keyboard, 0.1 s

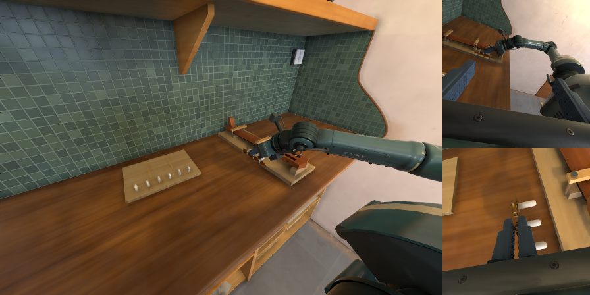R 128 316 477, -42 65 63, 83 -1 56, 7. L -287 48 124, 88 13 46, 47 -19 -86, 110. Base. Head -26 32. Camera 430, 0 53 85, 100 0 0

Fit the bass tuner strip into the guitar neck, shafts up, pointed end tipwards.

R> d21 x7
